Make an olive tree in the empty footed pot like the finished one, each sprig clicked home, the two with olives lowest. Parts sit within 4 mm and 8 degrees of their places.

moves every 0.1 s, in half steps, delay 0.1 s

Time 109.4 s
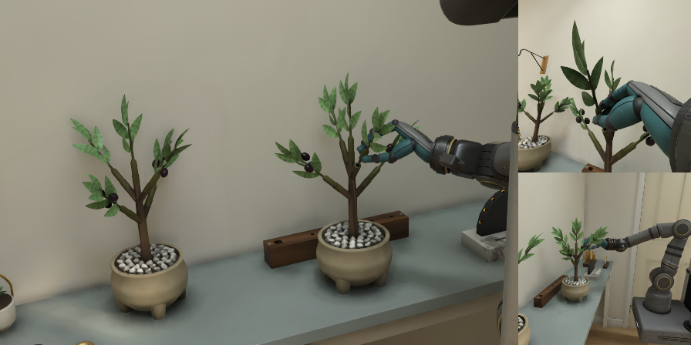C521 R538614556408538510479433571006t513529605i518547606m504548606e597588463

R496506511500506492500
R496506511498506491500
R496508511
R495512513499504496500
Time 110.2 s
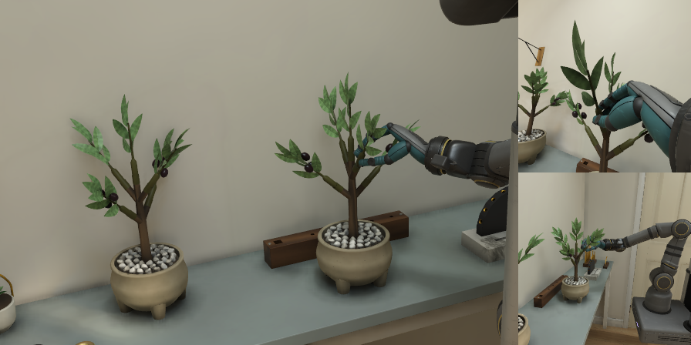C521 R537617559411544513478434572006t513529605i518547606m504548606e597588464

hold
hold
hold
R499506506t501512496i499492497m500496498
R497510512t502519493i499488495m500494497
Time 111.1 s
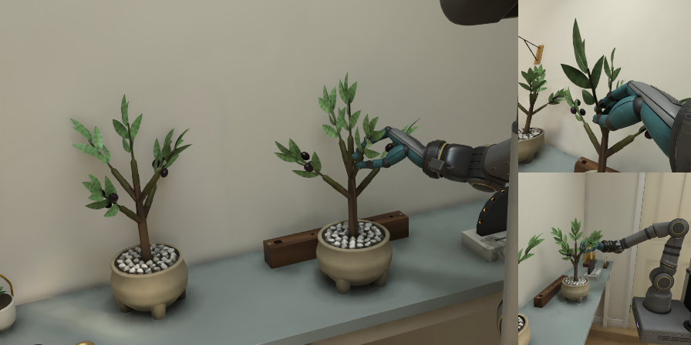C521 R537619561411543513479434572004t514530604i522545605m504548605e595587468

Rt501525488i494483492m500490495
Rt501527486i495480490m501488494
hold
hold
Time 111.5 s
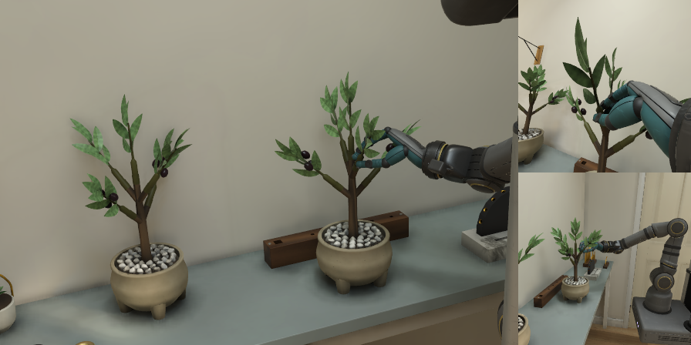C521 R537619562411543513479433571003t515532604i517547606m503548605e595587469

R500506502
R501502496
R502498490
R503496488
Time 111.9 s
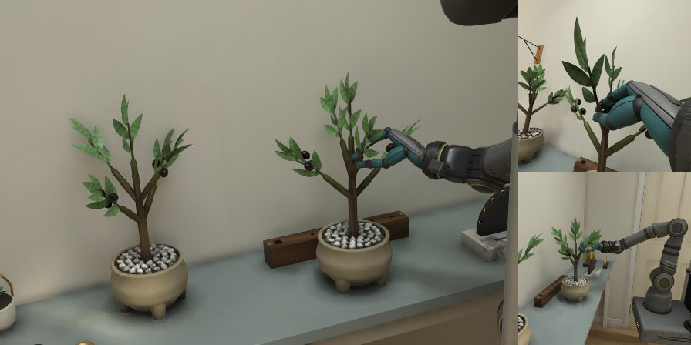C521 R537619562411543513479434572003t515532604i519547606m504548605e595587468

R502494490
R501496494498500500500t500524489i497482491m500489495
Rt500519492i498486493m500491496
Rt501521491i498485493
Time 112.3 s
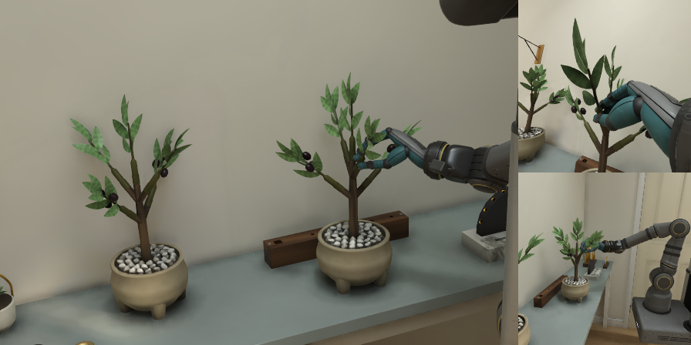C521 R537619560411544513478434572003t513531604i519546606m504548605e596588466

hold
Rt501525489i494485493m500490496
Rt502529486i492483491m500489495
R500496498
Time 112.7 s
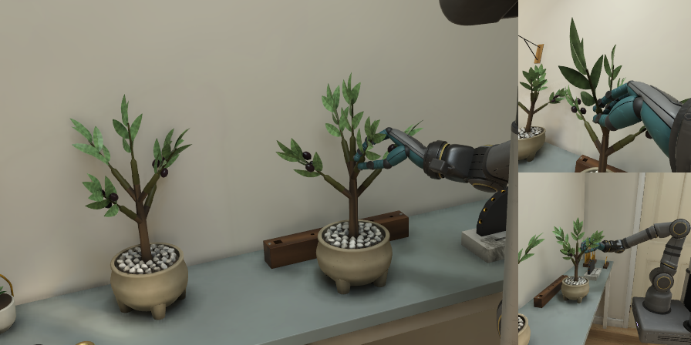C521 R537619560411544513478435573003t513531604i522544605m503548605e596588466

R500494498t503521491i498486493m501490495
Rt503520492i498487494m502490496
Rt503522491i497486494
Rt503525489i497484492m501489495
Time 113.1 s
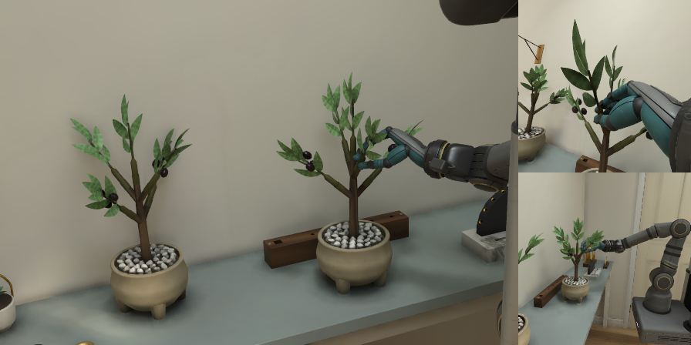C521 R537618560411544513478435572003t512531604i519544605m503548605e596588465

Rt504528486i498482491
R502498500t505529486m501488494
hold
hold
R500500502500500500500
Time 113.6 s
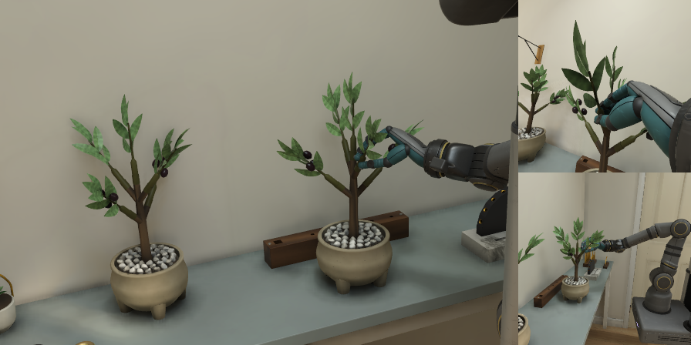C521 R537618560411544513478435572003t511531604i518544605m503548606e596588465

R498500502498500498500
R495502503499500496500
R493502503497498495500
Rt505526488i499484492m501489495
Rt504521491i499487494m501491495
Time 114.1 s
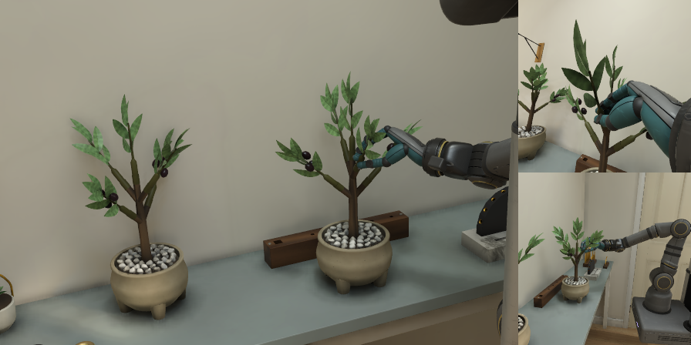C521 R536618560412546513477436573003t511531604i518545605m503548606e596588465

hold
R500502502500500500500
Rm500491496
hold
Rt502516494i497490495m500493497
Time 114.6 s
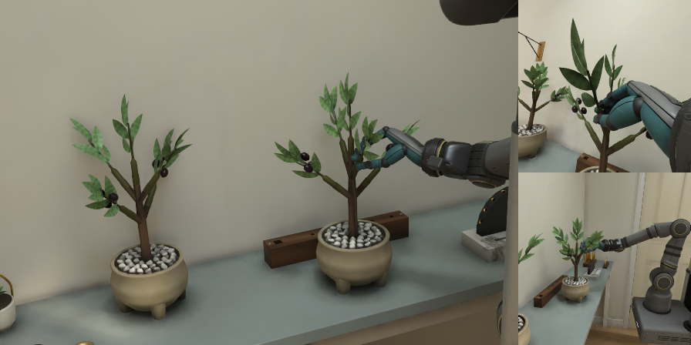C521 R536619560412547512476436573003t513531604i520544605m505548605e596588465

Rt501506499i499497499m500498499
Rt500499500i501500500m500501500
Rt500499500i501501500m500501500
Rt500499500i500501500m500502500
Rt500498500i500502500m500502500
Rt500495499i500507499m500506499
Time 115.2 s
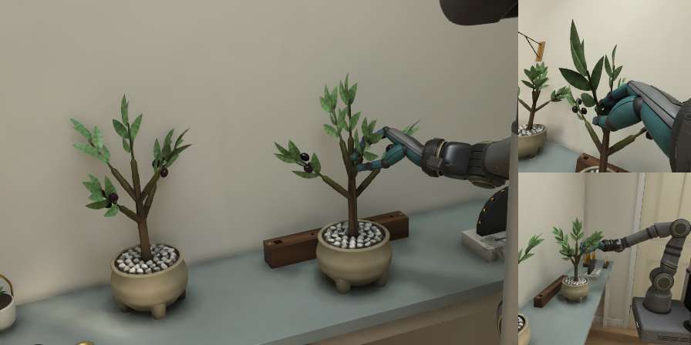C521 R536619560412546512476436573008t512528605i520547606m505550606e596588465

Rt500493500i499510500m500507500
Rt500495500m499505500
Ri498505500
hold
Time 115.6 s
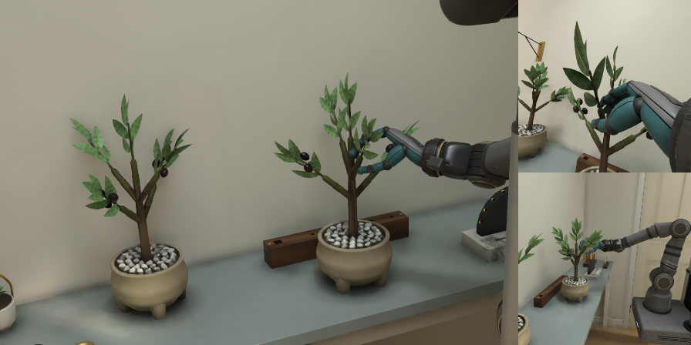C521 R536619560412546512476436573022t512522605i519556606m504557605e596588465

hold
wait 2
R522486501
R543472501
R555456512498498500500
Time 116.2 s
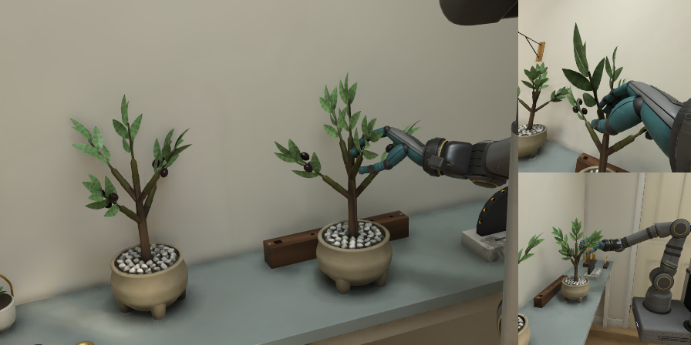C521 R537618560412546512476436573023t512522605i518557605m504557605e596588465

R556444524498496500500t500498500i500502500m500502500
R552432534496494501500t500492500i500508500m500508500
R553420538t500487500i500513500m500513500
R560404527496498501500t500483500i500516500m500516500
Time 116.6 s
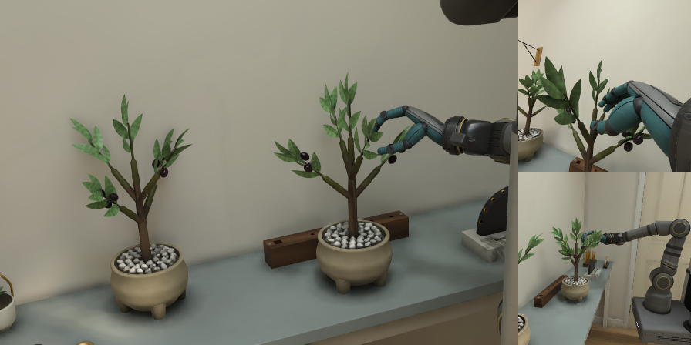C521 R546609563412546510475437573032t512517605i518562605m504562605e596588465

R568392517t500482500i500517500m500517500
R571384505500504500500t500482499i500517500m500518500
R567384500t501485498i500513499m500515500
R556398498502506498500i500507498
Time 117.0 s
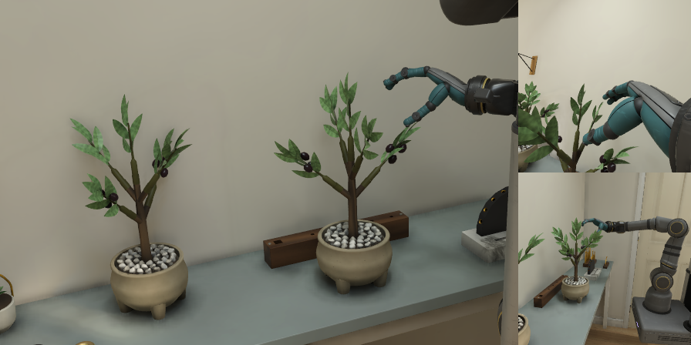C521 R556592565412546509475437574076t512495605i518585606m504584606e596587467

R542418497504504499500
R525448499
R512472501502502500500
hold
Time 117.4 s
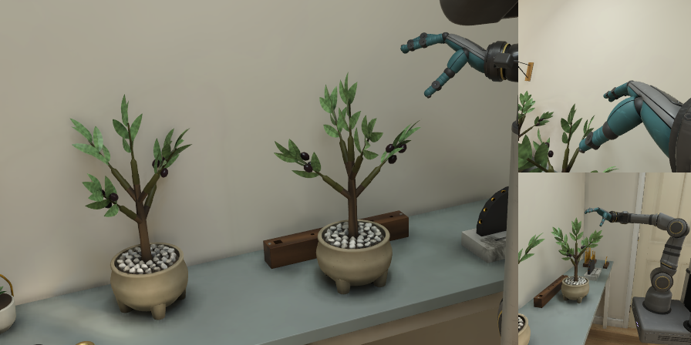C521 R562580565412547512476436573081t513489603i518586605m504590606e596587467

hold
hold
hold
hold
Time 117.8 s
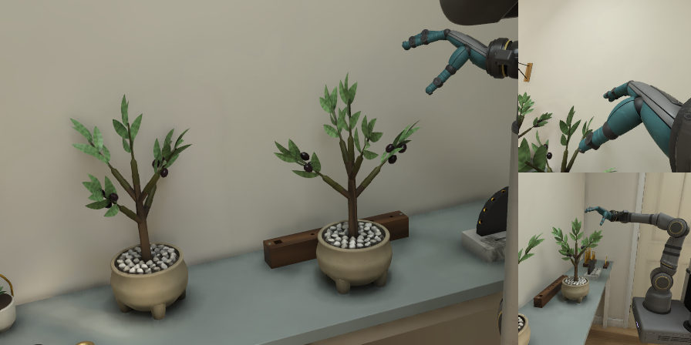C521 R563579565412547512476436573081t513489603i518586605m504590606e596587467

hold
hold
hold
hold
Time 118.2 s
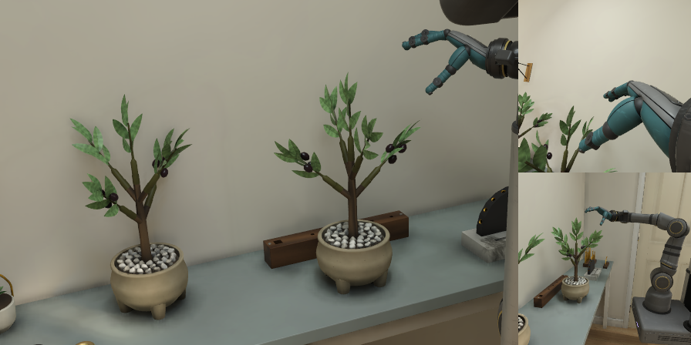C521 R563579565412547512476436573081t513489603i518586605m504590606e596587467

hold
hold
hold
hold
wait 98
done
